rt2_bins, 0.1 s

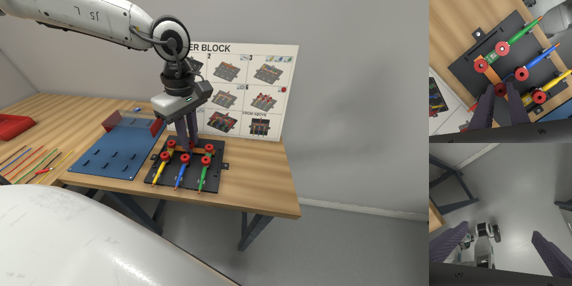R 331 -328 186, 0 0 -100, -36 -93 0, 128. L 387 232 56, 0 -1 -100, -97 23 0, 23. Base. Camera 143 34 366, 63 30 -71, 43 -90 0

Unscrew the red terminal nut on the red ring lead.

0 128 128 128 128 128 128 0 128 128 128 129 128 166 255 128 128 128
